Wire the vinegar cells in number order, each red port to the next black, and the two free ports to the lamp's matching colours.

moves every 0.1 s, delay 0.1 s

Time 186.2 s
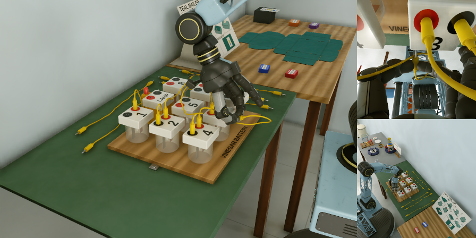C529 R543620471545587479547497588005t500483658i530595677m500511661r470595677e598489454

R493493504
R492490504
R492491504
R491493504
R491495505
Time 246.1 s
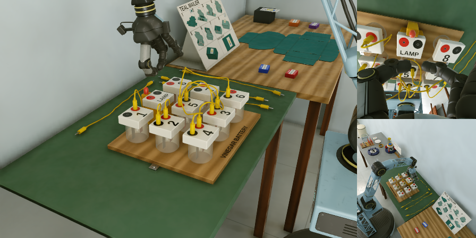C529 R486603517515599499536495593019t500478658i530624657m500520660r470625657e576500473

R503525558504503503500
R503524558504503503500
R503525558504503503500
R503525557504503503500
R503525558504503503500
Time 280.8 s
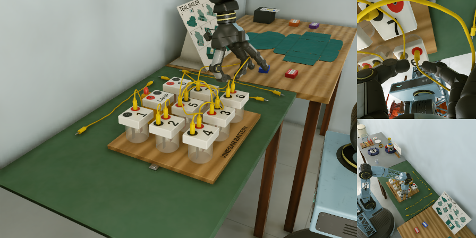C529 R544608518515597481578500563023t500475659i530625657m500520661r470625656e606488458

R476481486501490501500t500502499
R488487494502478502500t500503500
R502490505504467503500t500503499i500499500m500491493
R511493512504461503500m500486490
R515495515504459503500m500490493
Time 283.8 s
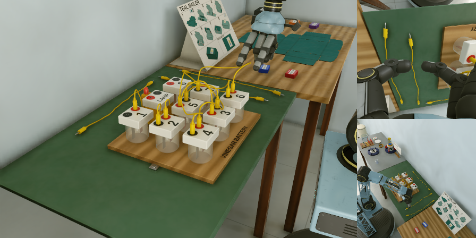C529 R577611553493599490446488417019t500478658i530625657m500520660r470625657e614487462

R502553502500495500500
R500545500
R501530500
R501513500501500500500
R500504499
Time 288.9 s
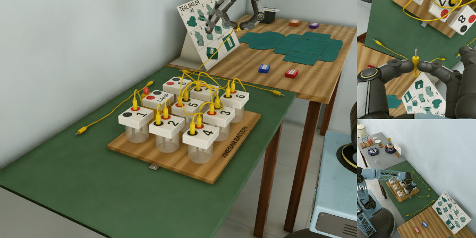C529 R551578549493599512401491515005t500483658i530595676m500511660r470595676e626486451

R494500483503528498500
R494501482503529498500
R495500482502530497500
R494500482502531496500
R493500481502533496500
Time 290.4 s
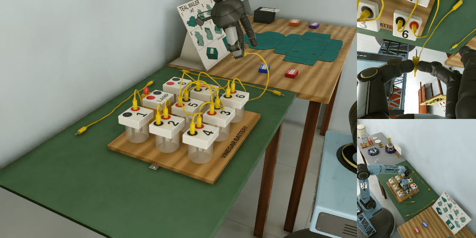C529 R554595517539592491531496595005t500483658i530595676m500511660r470595676e608487455

R528548485497512493500
R523538488497509494500
R516527491498506496500
R508514496499503498500e492502500
R503504498e496501498
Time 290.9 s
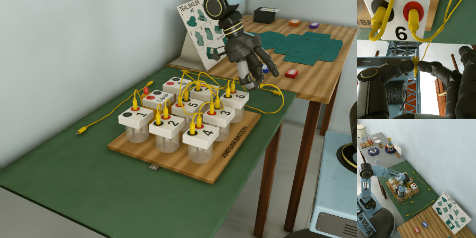C529 R566615511546587479547496588005t500483658i530595676m500511660r470595676e602489458

hold
hold
hold
hold
R499508501
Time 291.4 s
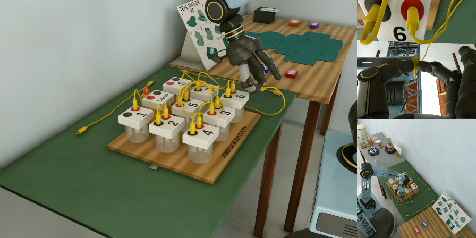C529 R566615510546587479547496588005t500483658i530595676m500511660r470595676e601489457

R498515502
R496514503
R495506503
R493498504
R493492504
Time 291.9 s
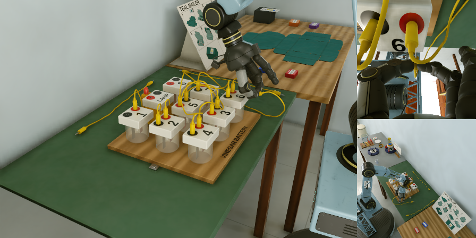C529 R564620511546586479547497588005t500483658i530595676m500511660r470595676e596490459

R492490505
R492490504
R491493504
R490495505
R490496506
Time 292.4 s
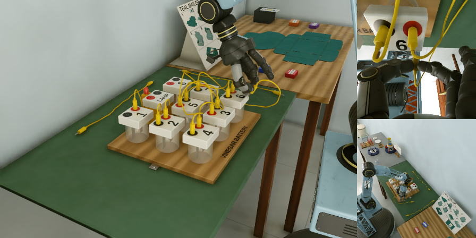C529 R560616513545587479547496588005t500483658i530595676m500512660r470595676e596491459

R492497505
R495495503
R499493500
R502490499
R502487499
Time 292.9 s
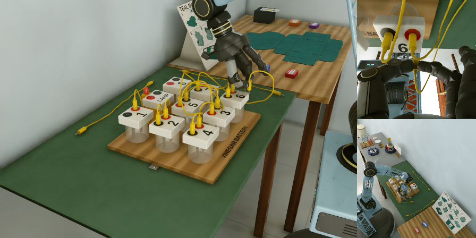C529 R557613515546587479547496588005t500483658i530595676m500512660r470595676e595491460

R501481500
R500475500
R497465502500500501500
R492460504501500503500
R481465510503500507500
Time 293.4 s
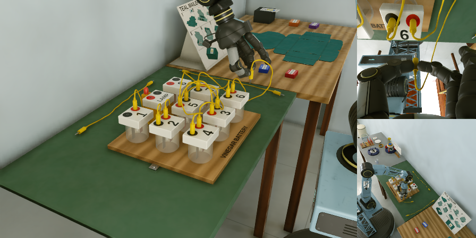C529 R557599516544587480547497588005t500483658i530595676m500512660r470595676e603489457

R470476515505499511500
R462490520507499513500
R459499521507499514500
R458504522506500512500
R458505522504500509500
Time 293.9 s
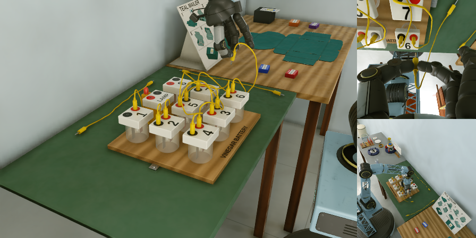C529 R539591524526596489546498589005t500483658i530595676m500512660r470595676e601489458

R457506522
R457506522499499500500
R457506522497499496500e451520527
R459506521495500493500e453525537
R463507520494500490500e457529544
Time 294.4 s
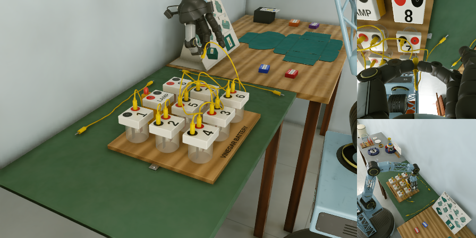C529 R519593534524597489546499589005t500483658i530595676m500512660r470595676e583495465

R465509519494500489500e459534547
R467513517494500490500e461537545
R471523516494500491500e461539538
R477532513495500492500
R487533507497500495500
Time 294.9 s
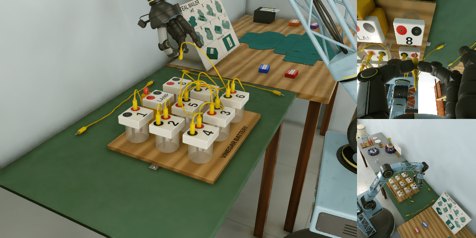C529 R500601544542588479546500589005t500483658i530595676m500512660r470595676e558517490

R496526502
R501513499
hold
R500500500
hold
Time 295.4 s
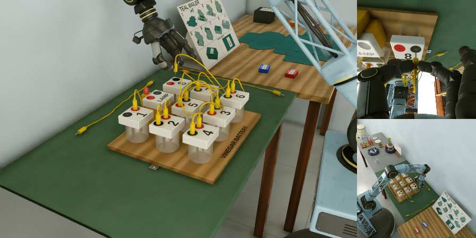C529 R498610545544587477546500589005t500483658i530595676m500512660r470595676e555520491

hold
R501505499
R502510498
R502512498
R501510500
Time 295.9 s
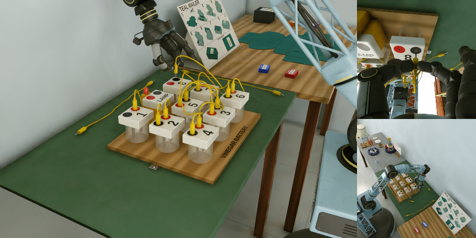C529 R498612545544587477546500589005t500483658i530595676m500512660r470595676e555520491

hold
R500502500
hold
hold
Rt500514492i500502499m500479486r500502499
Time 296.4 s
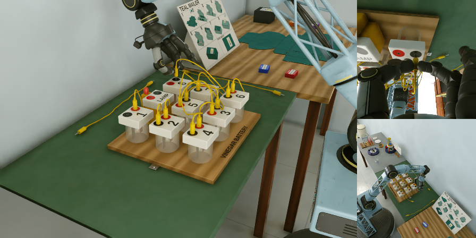C529 R499614545544587477546500589005t500483658i530595676m500512660r470595676e554520491

Rt500520487m500470477
R501503500i500501499r500501500
R501505500t500521486i500499500m500469476r500499501
R501508500
R501509499
R501506500
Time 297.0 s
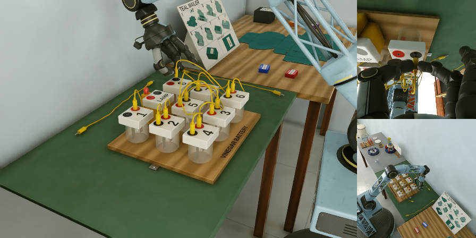C529 R499616545544587477546500589005t500484658i530595676m500512660r470596676e554521491

hold
hold
hold
hold
Rt500511494m500483490
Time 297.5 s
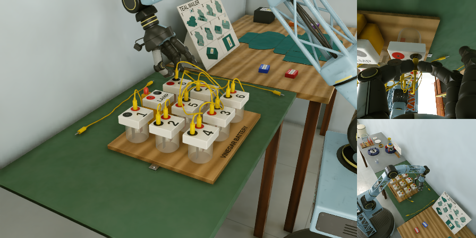C529 R499616545544587477546500589005t500483659i530595676m500512660r470595676e554521492

R501502500t500501500m500499500
R501501500501500501500t500499500m500501500
R501499500502500503500t500499500
R502494499504500508500t500498500m500502500
R504489498507500513500t500498500m500502500
R505486498508500516500t500494500i500502499m500505500r500502499
R504488498508500515500t500494499i500515492m500506500r500515492
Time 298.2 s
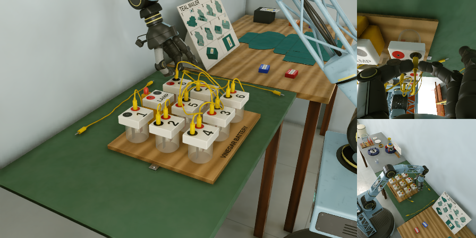C529 R500614544532593484546500589009t500481659i530595676m500513660r470595676e564511486

R502493499505500510500t500497499i500517491r500517491
R500497499t500500499i500516490r500516490
Rt500502500i500515489m500501500r500515489
Ri500513490r500513490
Rt500503500i500511492m500498500r500511491
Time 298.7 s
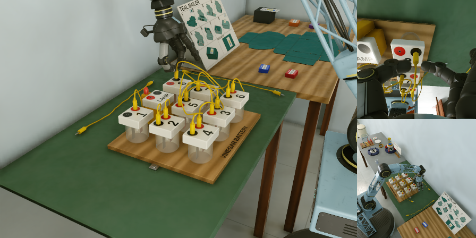C529 R500612544521597489545500589017t500478658i530616663m500519660r470617663e570506482

Rt500505500m500495500
Rt500505500m500495500
Rt500504500m500495500r500502498
Rt500504500m500494500
Rt500504500m500495500
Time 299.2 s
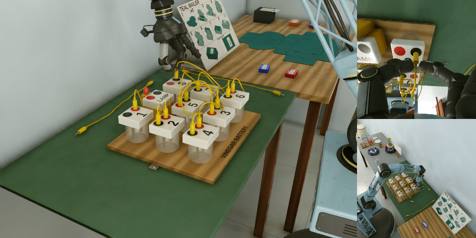C529 R500612544521597489545500589007t500484658i530625657m500514660r470621660e570506482

Rt500504500m500494500
Rt500504500
Rt500500499m500499499
Rt500503497i500498501m500494496r500502498
R500501500i500497502m500493496r500501499
R500504500t500504498i500496503
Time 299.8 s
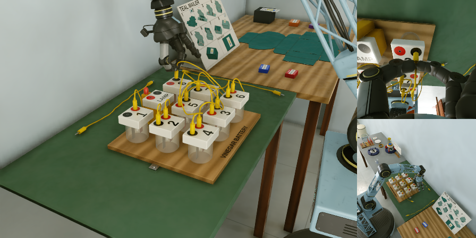C529 R500612544521597489545500589000t500486658i530624657m500509661r470621660e570506482

R501506500i500496504r500500499
R501509500t500505498i500496504m500492496r500500499
R501511500i500495504m500491496r500500499
R501514500t500506498i500498501m500490496r500502498
R501515499t500506498i500499501m500489496
